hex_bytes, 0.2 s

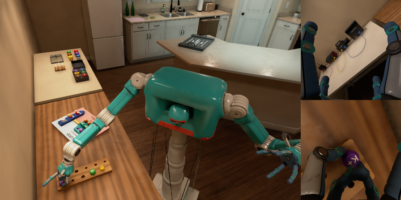R -455 1005 643, -34 89 -31, -66 1 75, 26, tips 0 -20 123, 94 0 110, 0 19 123, 17 0 79. L 502 651 501, -91 14 -38, -38 3 92, 126, tips 0 73 123, 73 0 123, 0 -73 123, -73 0 123. Base. Camera 1904, 2 57 82, 100 -3 0

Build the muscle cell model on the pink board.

85C80F733800800800EA6800800800800800800800800800800800800800800800800800800000800800800800800800800800800800800800800800800
